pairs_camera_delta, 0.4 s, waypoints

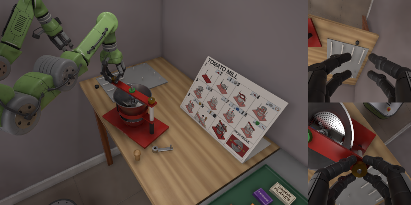R -182 -111 1015, 0 76 65, -99 -9 11, 10, tips 19 -12 147, 18 13 147, -18 14 147, -18 -15 147. L -432 -270 1075, 22 58 79, -72 -44 53, 30, tips 19 23 146, 18 -23 147, -18 -23 146, -18 23 147. Base. Camera 794, 0 -76 -65

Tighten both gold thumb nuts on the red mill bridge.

R: position x=+0 y=+0 z=+0 grip=-10 thumb thumb_x=+0 thumb_y=+9 thumb_z=-1 index index_x=+0 index_y=-10 index_z=-2 middle middle_x=+0 middle_y=-7 middle_z=-2 ring ring_x=+0 ring_y=+6 ring_z=-2 | L: grip=+1 index index_x=+0 index_y=+0 index_z=-1 middle middle_x=+0 middle_y=+1 middle_z=+0 ring ring_x=+0 ring_y=+0 ring_z=+0 | base forward=+0 left=+0 turn_left=+0.0
